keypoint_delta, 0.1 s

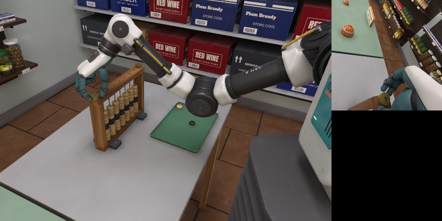R -203 421 686, 1 100 1, -89 1 -45, 26, tips 15 26 124, 25 68 125, 6 67 126, -10 40 63, -21 39 56. Base. Camera 650, 3 57 82, 100 -4 0

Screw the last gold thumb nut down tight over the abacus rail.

R500500502482501502516500490t501505500i499495500m500494500r500500503l500500503 B500500500
